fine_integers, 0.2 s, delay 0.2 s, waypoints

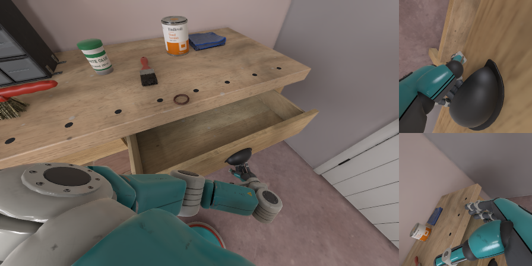R 333 -160 1202, 30 95 7, 91 -26 -31, 63, tips 10 -8 81, 14 69 82, 3 70 83, -8 70 80, -19 69 68. L 357 40 830, 77 61 21, -16 -13 98, 0, tips 35 -58 48, 13 -22 65, 4 -25 70, -7 -26 71, -16 -35 72. Camera 104 38 1246, 53 33 -78, 53 -85 0
33288,-16018,120204,-14532,-7476,-12259,6340,982,-761,8133,1394,6941,8211,259,6984,8272,-829,7005,8029,-1857,6864,6762,35717,3960,83043,7184,14747,18250,0,3538,-5827,4768,1255,-2207,6541,355,-2544,6988,-692,-2615,7082,-1630,-3518,7180

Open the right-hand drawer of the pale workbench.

33356,-16020,120231,-14533,-7489,-12267,6340,982,-761,8133,1394,6941,8212,259,6984,8273,-830,7005,8029,-1858,6864,6762,35719,3958,82643,7105,14683,18257,0,3531,-5790,4785,1322,-2097,6429,362,-2524,6971,-665,-2683,7116,-1629,-3859,7112
